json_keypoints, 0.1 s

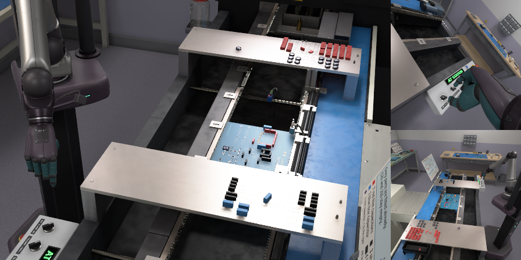R 569 -94 292, -1 1 -100, 97 -23 -1, 16, tips 15 25 124, 15 68 126, 6 44 74, -10 40 66, -21 39 60. Base. Camera 1718 -207 1196, -76 33 -57, 39 92 1
{"arm": {"points": [569.7, -94.9, 411.5, 551.6, -89.8, 291.7, 586.2, -98.1, 291.4], "thumb": [14.8, 25.2, 124.1], "index": [15.3, 67.9, 125.7], "middle": [6.1, 43.6, 74.0], "ring": [-9.6, 40.4, 66.2], "little": [-21.4, 39.2, 59.7]}, "base": [0.0, 0.0, 0.000]}

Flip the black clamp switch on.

{"arm": {"points": [578.6, -122.7, 359.3, 561.4, -117.6, 239.3, 595.8, -127.1, 239.3], "thumb": [14.7, 25.2, 124.9], "index": [15.0, 68.3, 125.7], "middle": [6.1, 43.5, 74.1], "ring": [-9.7, 40.4, 66.3], "little": [-21.0, 39.1, 59.0]}}
